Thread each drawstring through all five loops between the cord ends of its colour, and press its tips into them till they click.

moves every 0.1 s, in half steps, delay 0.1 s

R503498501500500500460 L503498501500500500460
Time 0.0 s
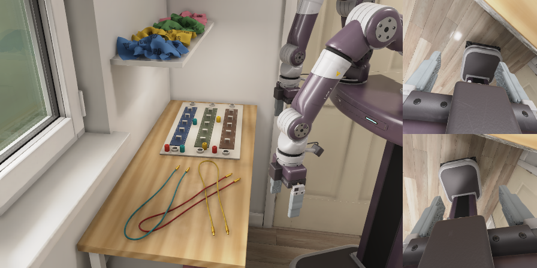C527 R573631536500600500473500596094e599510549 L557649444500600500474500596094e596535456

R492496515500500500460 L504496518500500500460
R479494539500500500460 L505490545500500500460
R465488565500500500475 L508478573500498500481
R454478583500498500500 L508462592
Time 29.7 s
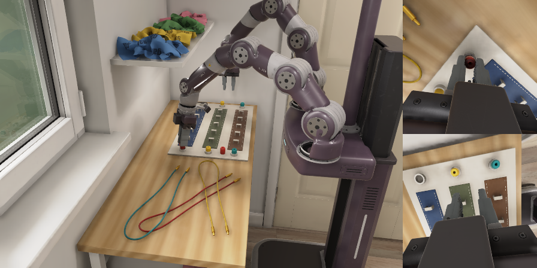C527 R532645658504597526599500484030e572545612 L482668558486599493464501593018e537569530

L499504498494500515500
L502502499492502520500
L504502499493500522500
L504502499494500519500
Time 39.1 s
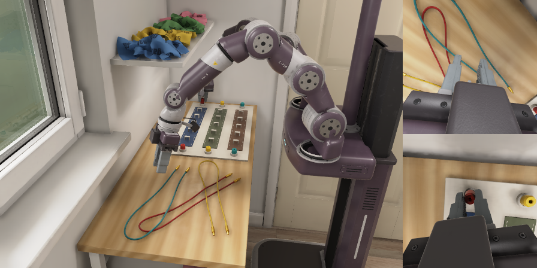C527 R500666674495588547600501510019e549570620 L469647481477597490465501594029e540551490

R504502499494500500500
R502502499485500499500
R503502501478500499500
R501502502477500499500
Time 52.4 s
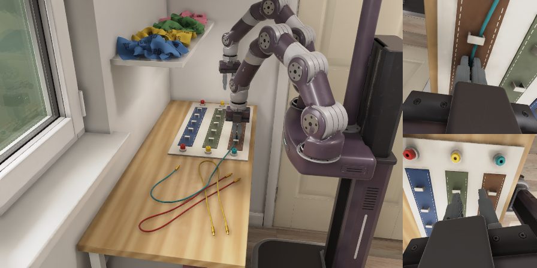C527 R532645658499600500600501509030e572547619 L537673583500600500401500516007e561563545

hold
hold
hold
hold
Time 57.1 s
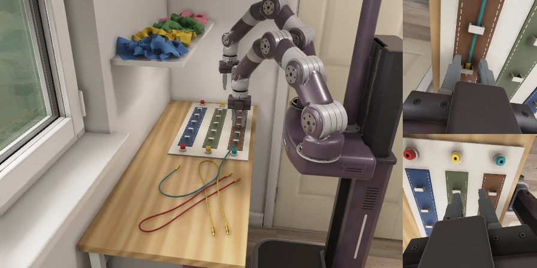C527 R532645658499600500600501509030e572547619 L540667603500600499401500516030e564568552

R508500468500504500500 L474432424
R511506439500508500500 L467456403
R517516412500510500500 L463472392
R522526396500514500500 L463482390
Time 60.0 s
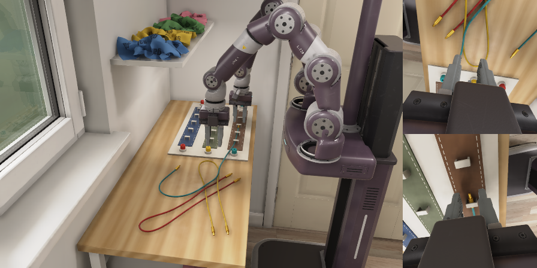C527 R541668613499600500599500484030e568547603 L512647520500600499401500516030e559541504

R500512500
R502504499
hold
hold
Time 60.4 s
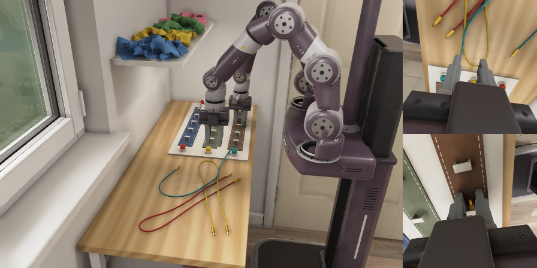C527 R541672613499600501599501484021e565550604 L512647520500600499401500516030e559541504

R502498499500500500480
hold
R502496499
hold
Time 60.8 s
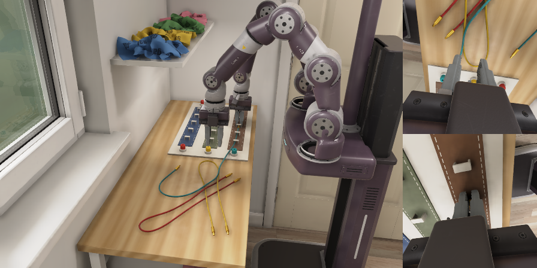C527 R541672613499600501599501484008e565550604 L512647520500600499401501516030e559541504

R505498515
R508498544
R510498549
R508498529
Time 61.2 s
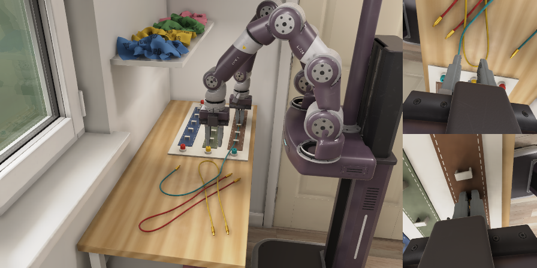C527 R542672618499600501599501484008e566550607 L512647520500600499401500516030e559541504

R503498509500500500510
R502500499500500500506
R501500497
hold
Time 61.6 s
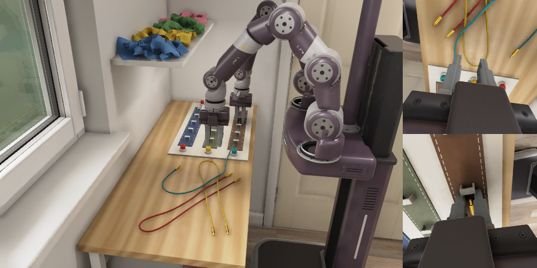C527 R542672622499600500599501484014e566551609 L512647520500600499401500516030e559541504

R498498482
R495498453
R493498449
R497498472
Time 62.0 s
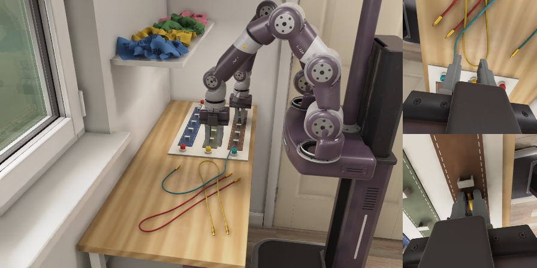C527 R542672617499600500599501484014e565550606 L512647520500600499401500516030e559541504

R499498490500500500486
hold
R503498516
R508498544
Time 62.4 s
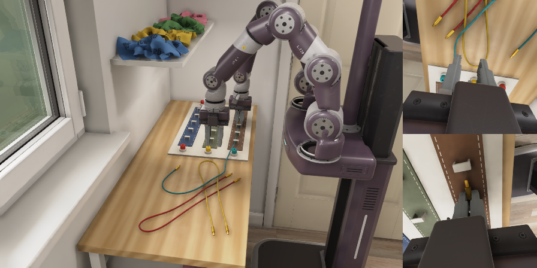C527 R541672613499600501599501484008e565550604 L512647520500600499401500516030e559541504

R510498549
R508498529
R503498509500500500510
R502498499500500500506
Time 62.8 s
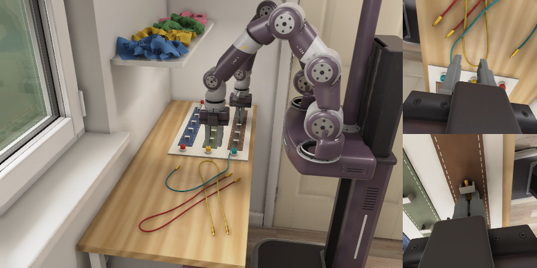C527 R542672622499600500599501484008e566550609 L512647520500600499401500516030e559541504

hold
hold
R499500484
R493500454
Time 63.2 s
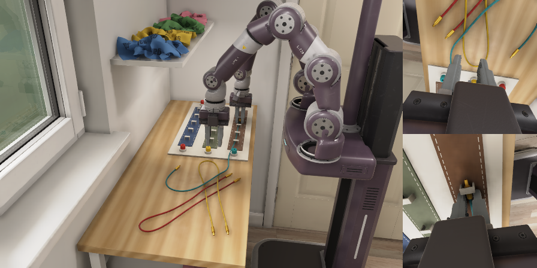C527 R542672622499600500599501484014e566551609 L512647520500600499401500516030e559541504

R493498449
R496498470
R501498489500500500486
hold
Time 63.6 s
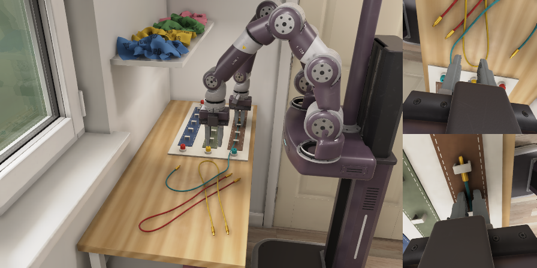C527 R541672613499600501599501484014e565550604 L512647520500600499401500516030e559541504

R503496516
R508496544
R510498549
R506500530
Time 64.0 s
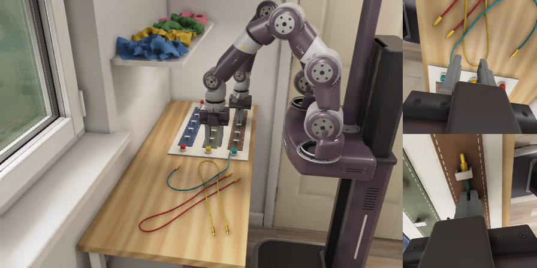C527 R542672618499600500599501484004e566550606 L512647520500600499401500516030e559541504

R503498509500500500526
hold
hold
hold
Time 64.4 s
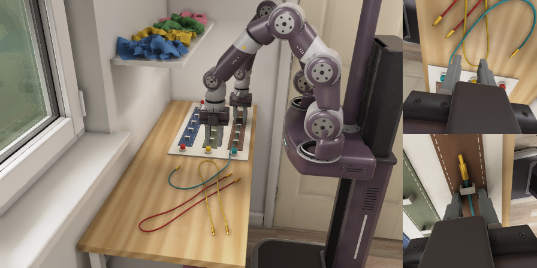C527 R542672622499600500599501484030e566550609 L512647520500600499401500516030e559541504

hold
hold
R506500530
R510500556503500501500
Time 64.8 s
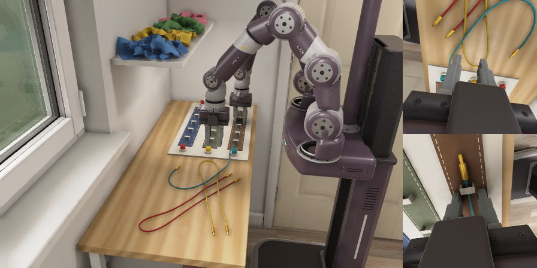C527 R543672623499600500599501484030e566550609 L512647520500600499401500516030e559541504

R510498549
R508498529502500499495
R504500511
R501500502
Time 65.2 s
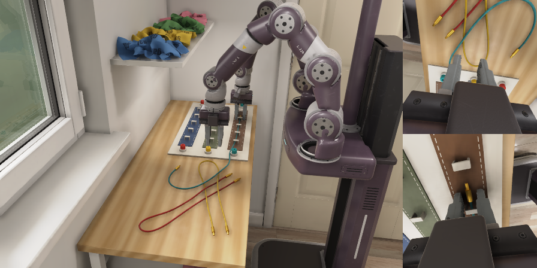C527 R544672632499600501599501484025e568551614 L512647520500600499401500516030e559541504

hold
hold
hold
R502498499500500500475
hold
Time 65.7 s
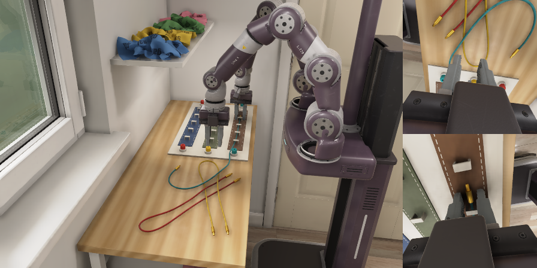C527 R544672632499600501599501484025e568552615 L512647520500600499401500516030e559541504

hold
hold
R503498503
R506496530
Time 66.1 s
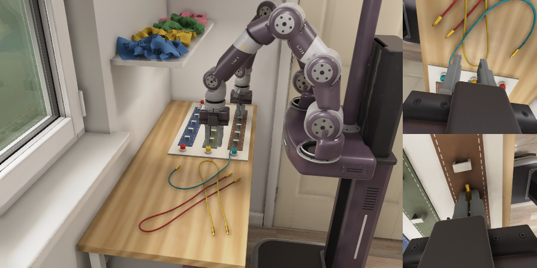C527 R544672632500600501599501484008e568552615 L512647520500600499401500516030e559541504

R509496552
R510498541
R506500517500500500510
R501498502501500502506
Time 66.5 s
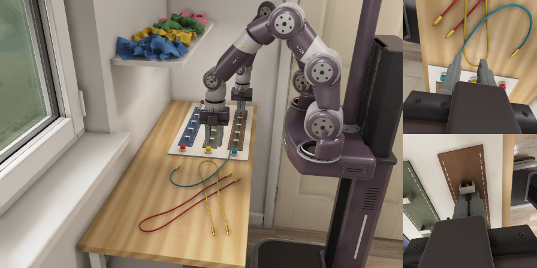C527 R545672640499600500599501484012e569553619 L512647520500600499401500516030e559541504

R499498492
R497498467502500499500
R493498448
R494500458
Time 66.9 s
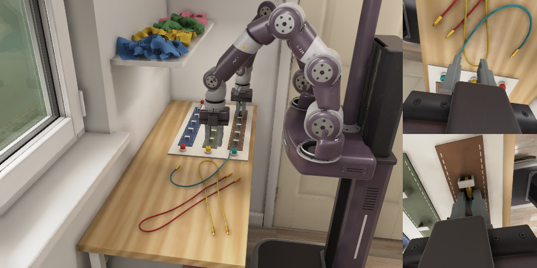C527 R545672636499600501599501484014e569552618 L512647520500600499401500516030e559541504

R498500482500500500486
R502498493
R503498501
R508496529
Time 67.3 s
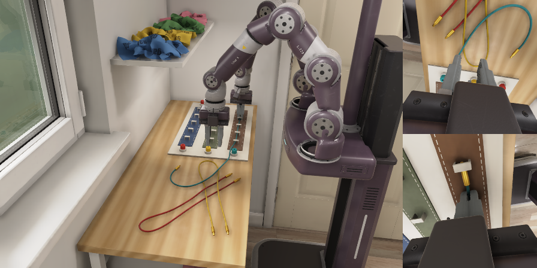C527 R544672632500600501599501484004e568552615 L512647520500600499401500516030e559541504

R512496553
R508498542
R503500516500500500510
hold
